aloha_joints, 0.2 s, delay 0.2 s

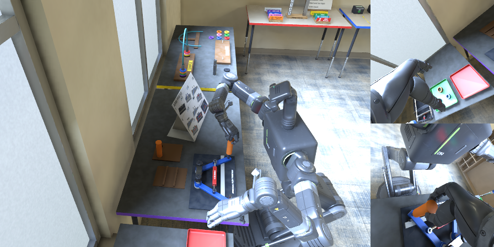R joints 112 61 -92 129 135 -76 -64, 275 -157 182, -3 -1 -100, -63 77 1, 25, tips 14 24 124, 24 65 125, 6 64 125, -10 43 56, -22 42 51. L joints 111 76 -55 90 91 -99 3, 451 460 372, 0 0 -100, -98 21 0, 96, tips 15 12 123, 21 -106 124, 4 -106 125, -13 -107 122, -28 -104 102. Torso joints 185. Base. Camera 664 1043 1313, -8 -77 -63, -99 10 0
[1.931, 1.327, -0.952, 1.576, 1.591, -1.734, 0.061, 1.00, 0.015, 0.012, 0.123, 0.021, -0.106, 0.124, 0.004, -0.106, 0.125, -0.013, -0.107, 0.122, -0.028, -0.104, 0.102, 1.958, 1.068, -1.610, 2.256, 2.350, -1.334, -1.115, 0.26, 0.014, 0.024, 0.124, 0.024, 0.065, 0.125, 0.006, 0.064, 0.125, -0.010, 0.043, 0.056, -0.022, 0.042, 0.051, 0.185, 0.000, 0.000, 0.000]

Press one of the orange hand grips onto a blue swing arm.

[1.931, 1.327, -0.952, 1.576, 1.591, -1.734, 0.061, 1.00, 0.015, 0.012, 0.123, 0.021, -0.106, 0.124, 0.004, -0.106, 0.125, -0.013, -0.107, 0.122, -0.028, -0.104, 0.102, 1.931, 1.073, -1.623, 2.263, 2.321, -1.319, -1.127, 0.10, 0.018, 0.059, 0.111, 0.021, 0.046, 0.118, 0.006, 0.048, 0.118, -0.010, 0.044, 0.056, -0.021, 0.041, 0.052, 0.185, 0.000, 0.000, 0.000]
